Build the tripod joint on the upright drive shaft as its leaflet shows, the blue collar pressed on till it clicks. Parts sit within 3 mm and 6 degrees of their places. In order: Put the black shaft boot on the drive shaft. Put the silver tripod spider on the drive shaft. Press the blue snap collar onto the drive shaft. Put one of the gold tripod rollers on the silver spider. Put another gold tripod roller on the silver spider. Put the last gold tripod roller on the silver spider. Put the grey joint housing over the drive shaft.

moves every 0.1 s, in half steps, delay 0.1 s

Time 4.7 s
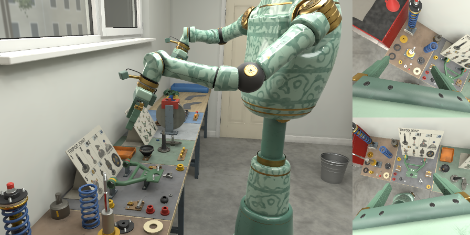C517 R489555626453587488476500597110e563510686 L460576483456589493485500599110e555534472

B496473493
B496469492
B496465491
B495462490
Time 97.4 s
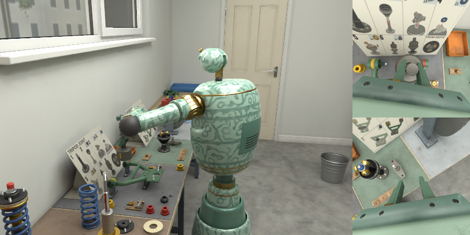C517 R523658768459588525552500586040e616626744 L426654631453586519537500593026e447605552

L564474597501506502500e463554607
L576472589502506499500e471542611
L581470580503506500500e480528613
L592470570501506502500e481508614
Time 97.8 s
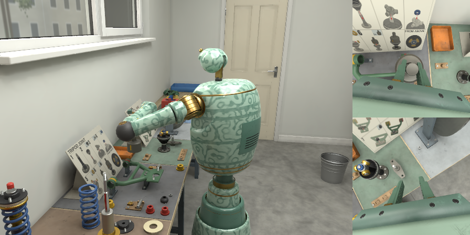C517 R523658768459588525552500586040e616626744 L439651651453586521541500591026e441615576

L596466562501506502500e485490616
L602466553500506500500e489474616
L603468547502508499500e496454616
L584472563503508500500e504442615
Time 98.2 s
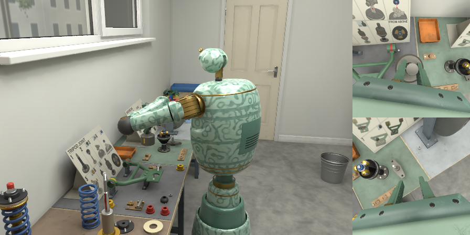C517 R523658768459588525552500586040e616626744 L459646664454586522544500590026e439611601

L563478585501506502500e514452616
L546482602500506500500e529476610
L543484605500506500500e539494600
L541482606501506502500e546502592
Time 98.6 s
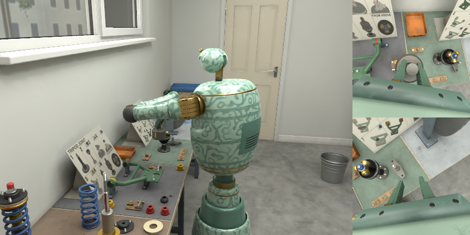C517 R523659768459588525552500586040e616626744 L471643683455586525549500587026e444606623

L539482607501506502500e553506588
L539484607500506500500e558510581
L539484607500506500500e565510577
L539484607500506500500e571508572
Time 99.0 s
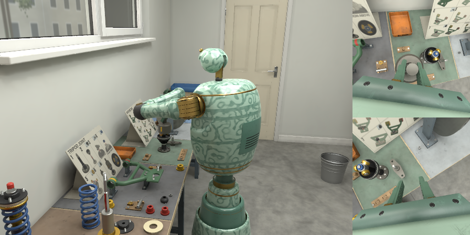C517 R523659768459588525552500586040e616626744 L478642703455585527552500586026e453608637

L538486601502508499500e573508564
L531506578502516499500e555522539
L520524552501524502500e532530514
L508522521500518503500e511520502
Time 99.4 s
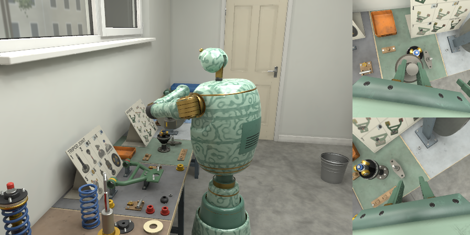C517 R523659768459588525552500586040e616626744 L486643725459585531559499580026e469614650

Le502504499
hold
L500490497
hold
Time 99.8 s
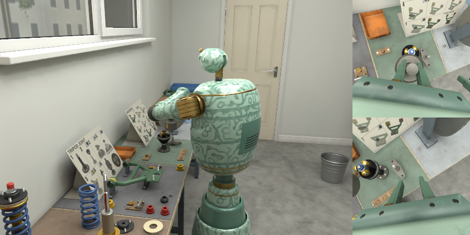C517 R523658768459588525552500586040e616626744 L486646727460585533564500577026e470615650

hold
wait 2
L502490496
L501490494
hold
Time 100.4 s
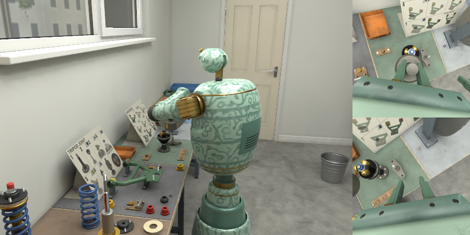C517 R523659768459588525552500586040e616626744 L486646727460585533564500577026e470615650

hold
hold
L488490511502502499500
L473492527
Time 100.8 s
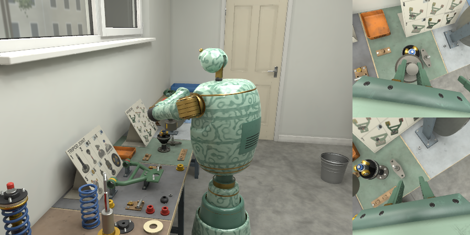C517 R523658768459588525552500586040e616626744 L485646728460585534564500577026e469615650

L458492537500502500500
L454494543499504498500
L458496537
L467502529
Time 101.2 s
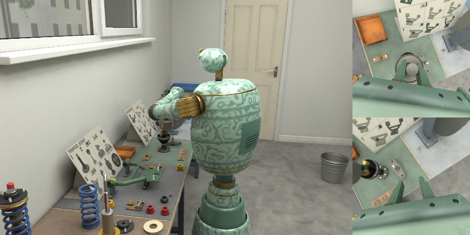C517 R523659768459588525552500586040e616626744 L476647736462586534566499575026e471613652

L482510516500502500500
L493516505
L502516499
L503506498
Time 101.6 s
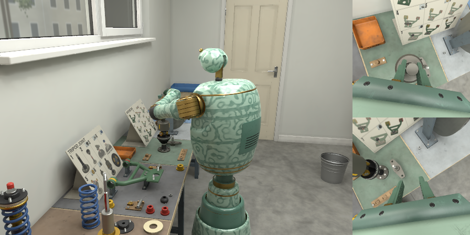C517 R523659768459588525552500586040e616626744 L473652739462586534566499575026e472614652

L505496497
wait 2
L502490496
hold
L502494496
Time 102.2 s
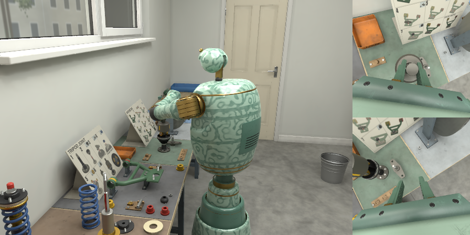C517 R523659768459588525552500586040e616626744 L473653739462586534566499575026e472615652

L503498498
L502502496
L503502498
L502502496
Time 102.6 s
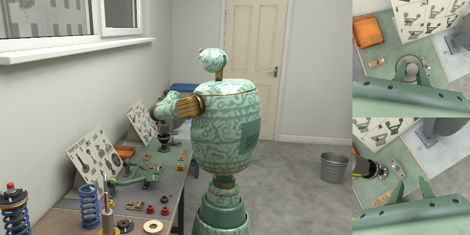C517 R523659768459588525552500586040e616626744 L473655739462586534566499575026e472616652

L505500497
L504500495
L503500498
L502500496
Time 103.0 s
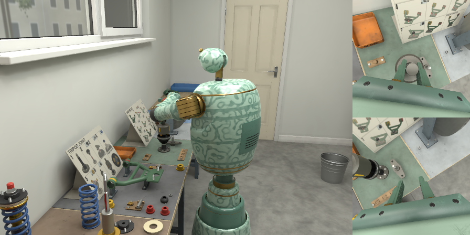C517 R523659768459588525552500586040e616626744 L473658739463586534566499575026e472617651

L503500498
L503500498
L503502498
L502502496
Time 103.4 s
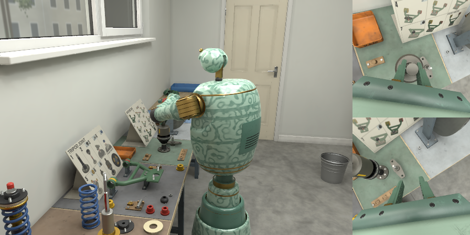C517 R523659768459588525552500586040e616626744 L473660739463586534566499575026e473618651

L502500496
L502500496
L503502498
L503502498
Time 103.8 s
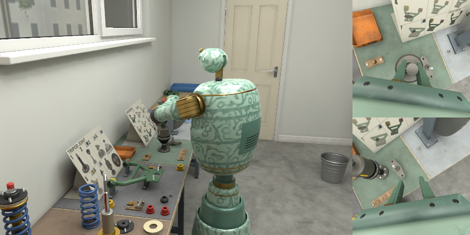C517 R523659768459588525552500586040e616626744 L473662739462586534566499575026e473618651

L503500498
L504500495
L504500495
L503500498
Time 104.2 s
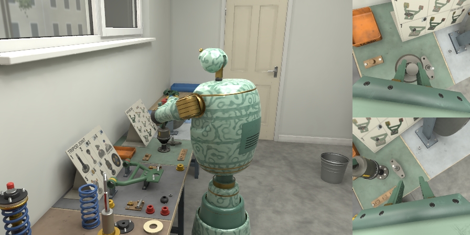C517 R523659768459588525552500586040e616626744 L473665739462586534566499575026e474620651

L503502498
L502490496500500500500
hold
hold
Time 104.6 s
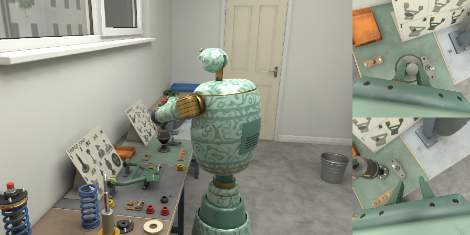C517 R523659768459588525552500586040e616626744 L473665739462586534566500575026e474620651

L502490499
hold
hold
L500498500502500499524
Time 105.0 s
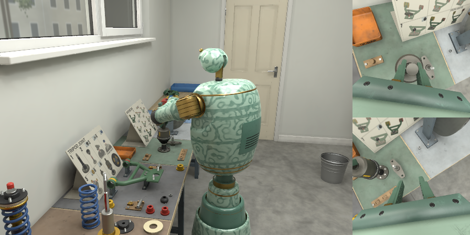C517 R523658768459588525552500586040e616626744 L473665739462586534566500575026e474620651

hold
hold
hold
L504494495
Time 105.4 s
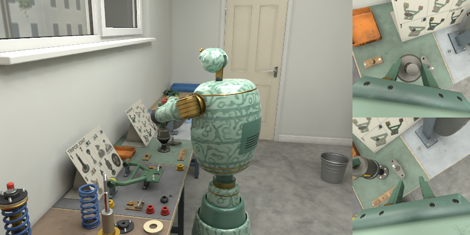C517 R523658768459588525552500586040e616626744 L473664739463586535566499575050e473620651

L511474487
L521450478
L534430468
L542420463
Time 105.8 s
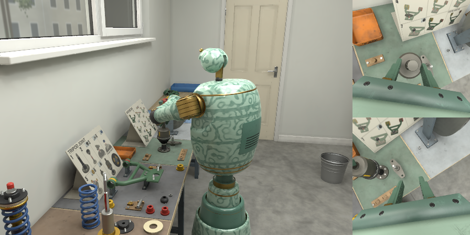C517 R523658768458588525552500586040e616626744 L476658736463586535566498575050e471618650

L540424464
L532440470
L522462482
L510482490
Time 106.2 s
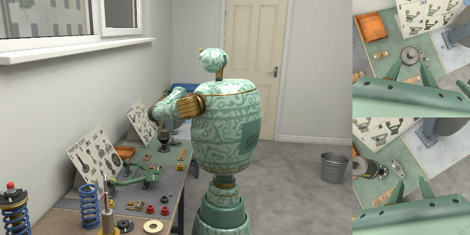C517 R523658768458588525552500586040e616626744 L483644730463586535566498575050e469615650

L505494497
hold
hold
hold
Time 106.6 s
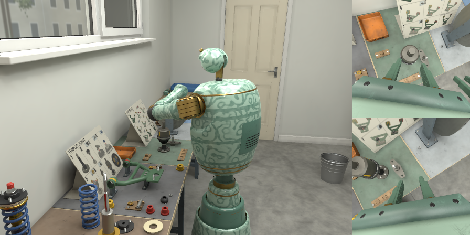C517 R523658768459588525552500586040e616626744 L484642729463586535566498575050e469614650

hold
hold
hold
hold
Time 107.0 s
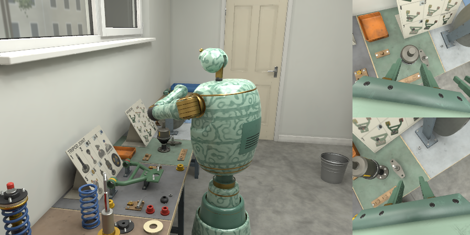C517 R523658768459588525552500586040e616626744 L484642729463586535566499575050e469614650

hold
hold
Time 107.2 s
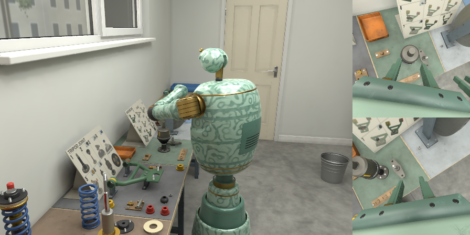C517 R523658768459588525552500586040e616626744 L484642729463586535566499575050e469614650

L500498500
done
